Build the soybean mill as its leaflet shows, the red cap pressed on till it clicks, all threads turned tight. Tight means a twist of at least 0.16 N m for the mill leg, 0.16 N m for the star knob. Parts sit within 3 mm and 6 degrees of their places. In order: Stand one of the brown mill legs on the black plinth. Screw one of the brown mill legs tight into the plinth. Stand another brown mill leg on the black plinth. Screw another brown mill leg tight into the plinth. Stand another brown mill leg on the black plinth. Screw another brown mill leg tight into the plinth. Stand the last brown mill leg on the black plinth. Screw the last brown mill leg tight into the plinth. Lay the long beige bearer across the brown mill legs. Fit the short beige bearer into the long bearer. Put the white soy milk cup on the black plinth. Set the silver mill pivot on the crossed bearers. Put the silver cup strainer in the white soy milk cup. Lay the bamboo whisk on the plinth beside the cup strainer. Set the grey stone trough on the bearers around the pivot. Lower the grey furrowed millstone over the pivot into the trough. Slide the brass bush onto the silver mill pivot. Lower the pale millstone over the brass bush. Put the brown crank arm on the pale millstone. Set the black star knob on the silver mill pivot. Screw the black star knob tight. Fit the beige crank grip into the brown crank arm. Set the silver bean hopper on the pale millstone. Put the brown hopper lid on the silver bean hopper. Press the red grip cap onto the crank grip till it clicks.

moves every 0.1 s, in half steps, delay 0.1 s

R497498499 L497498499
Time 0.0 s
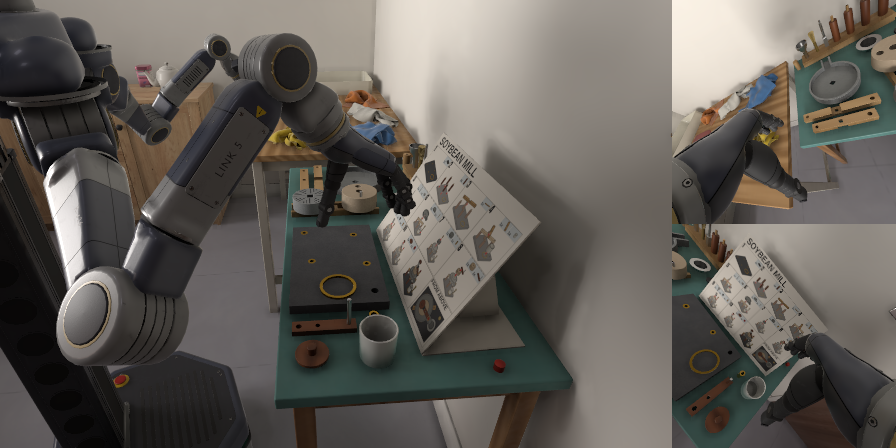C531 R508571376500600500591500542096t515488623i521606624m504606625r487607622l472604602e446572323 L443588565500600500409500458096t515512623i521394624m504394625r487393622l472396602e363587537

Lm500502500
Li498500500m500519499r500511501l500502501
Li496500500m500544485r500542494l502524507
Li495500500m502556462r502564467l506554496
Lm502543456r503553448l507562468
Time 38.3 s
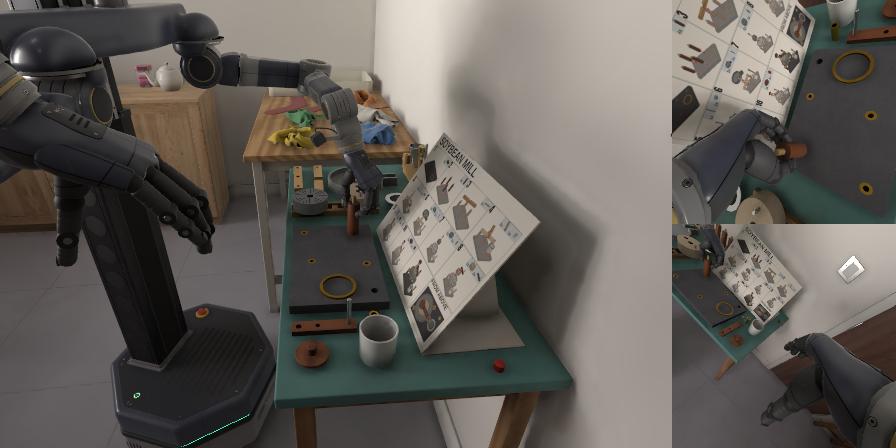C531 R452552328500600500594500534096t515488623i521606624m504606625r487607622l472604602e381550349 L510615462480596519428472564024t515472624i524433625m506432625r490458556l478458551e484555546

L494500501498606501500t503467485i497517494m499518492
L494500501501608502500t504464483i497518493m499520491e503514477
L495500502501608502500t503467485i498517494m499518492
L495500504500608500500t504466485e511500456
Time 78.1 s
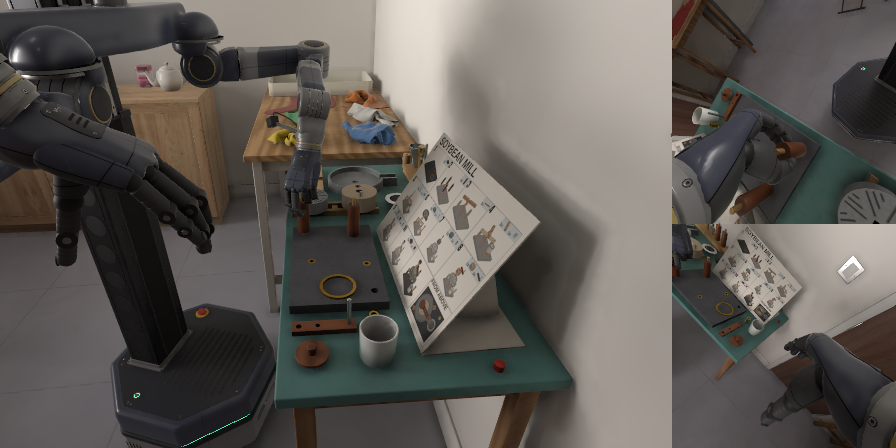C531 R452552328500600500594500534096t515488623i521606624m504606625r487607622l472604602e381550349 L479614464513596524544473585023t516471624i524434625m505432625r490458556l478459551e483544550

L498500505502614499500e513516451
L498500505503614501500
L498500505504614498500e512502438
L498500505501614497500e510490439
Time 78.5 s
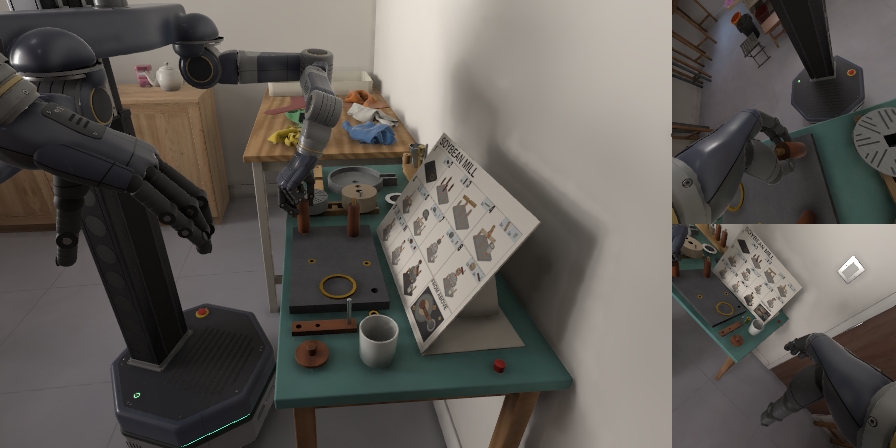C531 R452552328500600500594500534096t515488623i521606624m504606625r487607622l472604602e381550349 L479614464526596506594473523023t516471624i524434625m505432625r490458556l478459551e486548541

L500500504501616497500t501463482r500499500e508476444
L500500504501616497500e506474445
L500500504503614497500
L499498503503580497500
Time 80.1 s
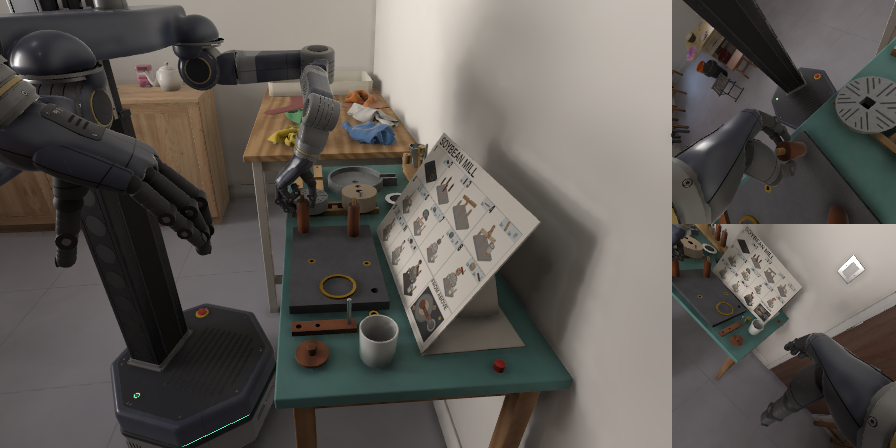C531 R452552328500600500594500534096t515488623i521606624m504606625r487607622l472604602e381550349 L479615464527596501596473503031t515475624i523429625m505429625r490457556l478459551e487546534

L500500500499388498500e489496551
L500498500499388498500e490482548
L500498500500388500500
L502500499498392501500t500502500r500501502l500501501e489470531
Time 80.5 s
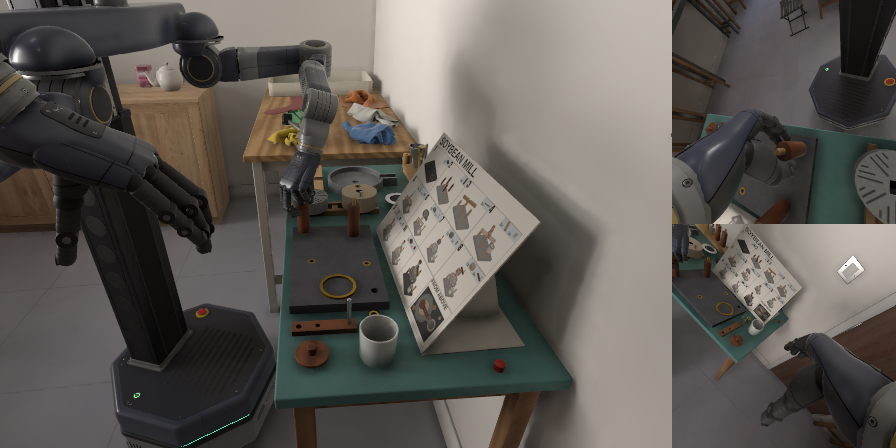C531 R452553328500600500594500534096t515488623i521606624m504606625r487607622l472604602e381550349 L479615464518596522560472575030t515475624i523429625m505430625r490457556l478459551e485544545

L503500501498398501500i500502500
L501498502500404500500i500501500m501499500r500501504l501503503
L501498502500408500500r500500504l501501505e497458497
L502500504500408500500e499474494
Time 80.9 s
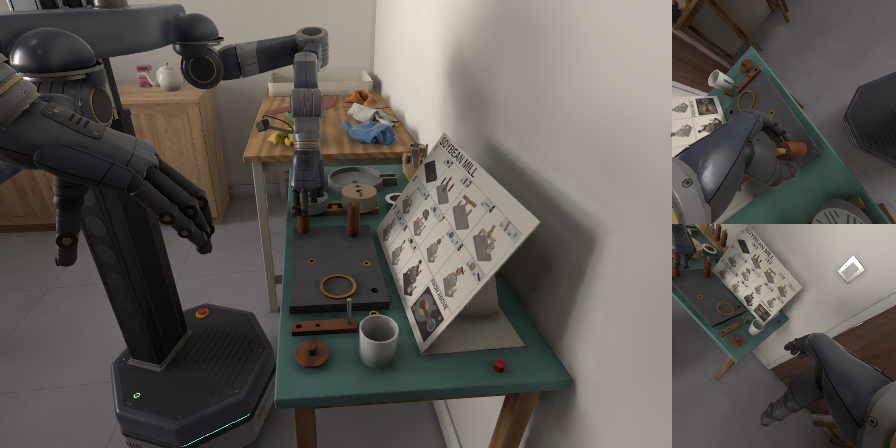C531 R452552328500600500594500534096t515488623i521606624m504606625r487607622l472604602e381550349 L479614464497596528492472596032t515477624i523430625m505430625r490458559l479461553e483536550

L502500504500406500500r500500502
L502500504500406500500r500501501
L502498504499400498500r500501501
L500498504499394498500e511500456
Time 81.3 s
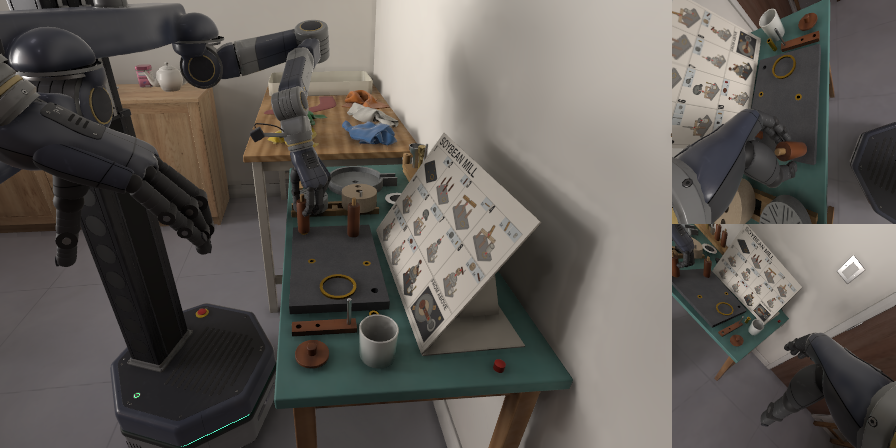C531 R452552328500600500594500534096t515488623i521606624m504606625r487607622l472604602e381550349 L479615465480596520431472567032t515477624i524430625m506429625r490459562l479460557e483533547

L500498504500390500500
L500500504500388500500e513510444
L498500505500386500500
L498500505500386500500r500500501l500500501e508518444
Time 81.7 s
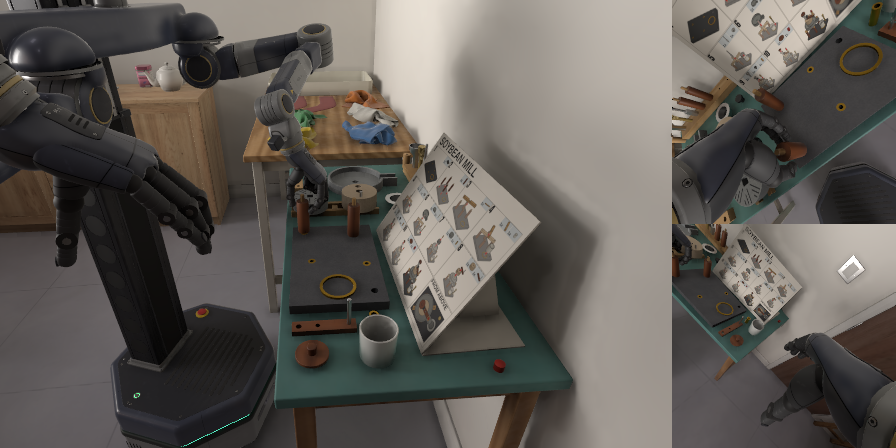C531 R452553328500600500594500534096t515488623i521606624m504606625r487607622l472604602e381550349 L479615464473596498404473494032t515477624i523430625m506429625r490459563l479460557e486534538

L496500506501386502500r500500502
L495498504501388502500i500499500l500500502e505522461
L495500504500422500500r500500502
L497500503500468500500
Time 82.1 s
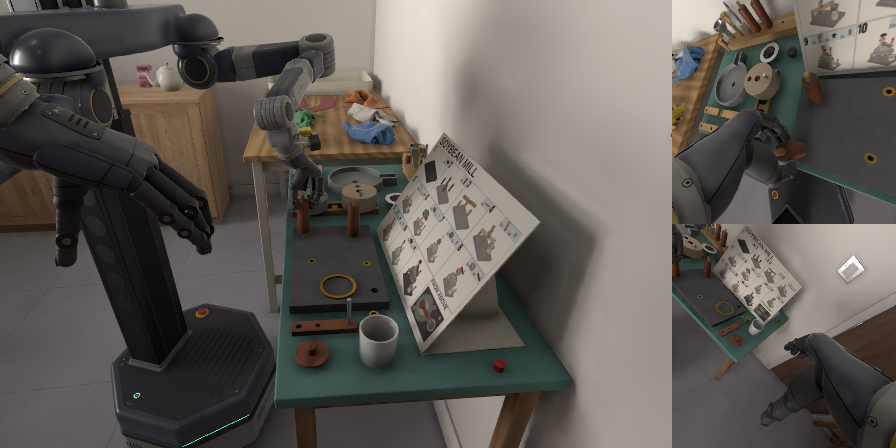C531 R452552328500600500594500534096t515488623i521606624m504606625r487607622l472604602e381550349 L479614464481596480435472429032t515477624i523430625m506429625r490459564l479460558e487538528

Lr500501501
L499500503500500500500
Ll500501501
Lm501501500
L498498501500502500500t500492500i500509500m501510500
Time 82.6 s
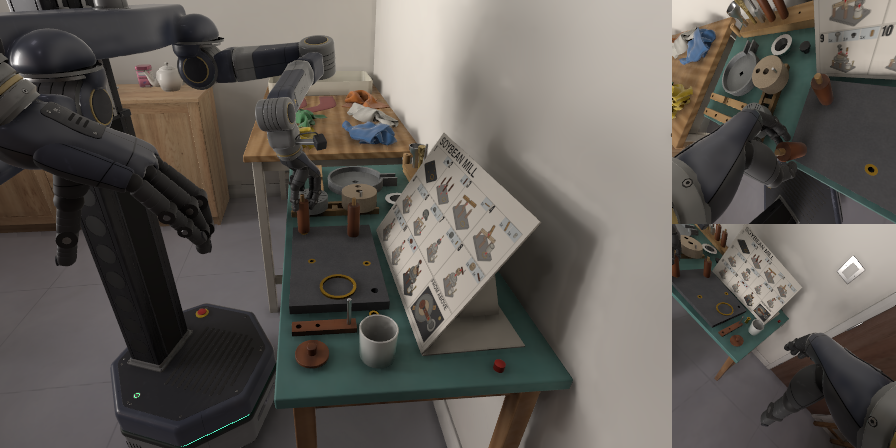C531 R452552328500600500594500534096t515488623i521606624m504606625r487607622l472604602e381550349 L479615464484596477446472421033t515477624i523429625m506429625r490460566l479461559e487539527

L498498501500506500500t501496500i500502500m500502500
L498498501500520500500t502483496i499507498m499508497r500499498l501499498
L500500500498540501500t503471489i498513495m499513493r500500497
L502500499498568501500t504464484i498519494m499518492l501499497e497484519
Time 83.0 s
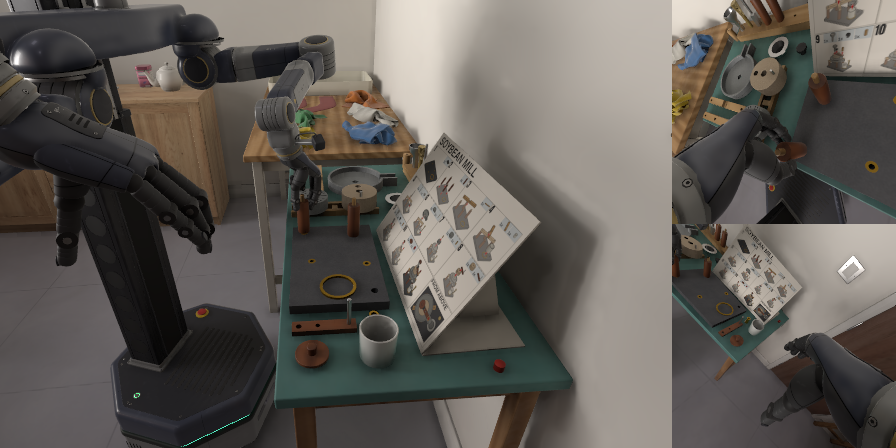C531 R452552328500600500594500534096t515488623i521606624m504606625r487607622l472604602e381550349 L479614464483596479440473425027t515473624i524431625m506432625r490460565l479461559e487539527

L501498497499596498500i498518494m500518492r500500497l501500497
L501498497499610498500t502468487i498517495m500518493r500500497e494478542
L499498498498612501500t501475491i498513496m500515494l500500498
L499498498499612503500r499500497l500500498e488484553
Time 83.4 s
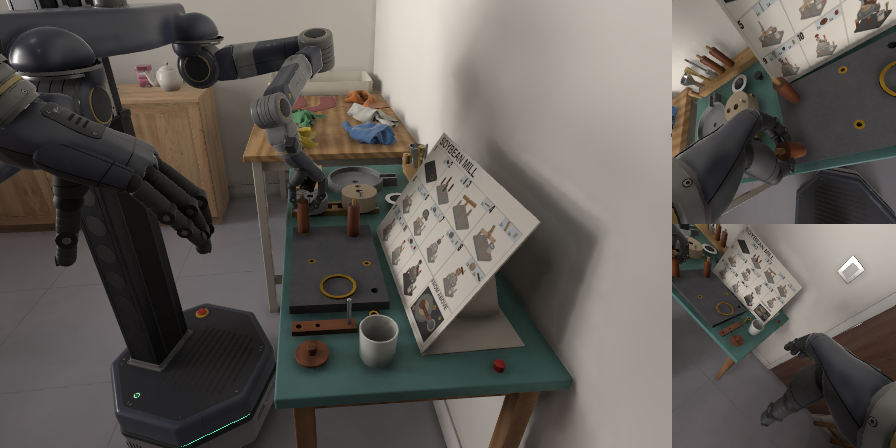C531 R452552328500600500594500534096t515488623i521606624m504606625r487607622l472604602e381550349 L479615464474596494406473478024t515471623i524433625m506432625r491460561l480460556e487535534

L497498497501614502500m500515494l500500498
L496498500500610500500t502473490i499514496r500499497l500500498e488494551
L496500500498604501500t502474490i499513496r500499498l500499498e487484536
L496500500498598501500t502472489i498514496m500516494
